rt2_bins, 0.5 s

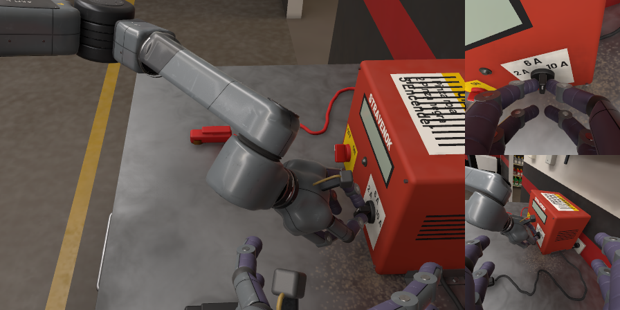R 662 -127 290, 45 81 -38, 89 -38 25, 151, tips 22 -87 176, 22 87 176, -22 87 176, -22 -87 176. L 767 130 76, 69 27 -67, 0 -93 -37, 8, tips 22 13 176, 22 -14 177, -22 -14 176, -22 13 176. Camera 548 -381 710, 4 72 -69, 100 -4 1

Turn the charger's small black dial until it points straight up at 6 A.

0 128 128 128 128 128 128 0 128 128 128 128 128 128 128 128 128 128 128 128 128 128 128 128 128 128 244 128 130 128 128 126 128 128 130 128 128 126 128
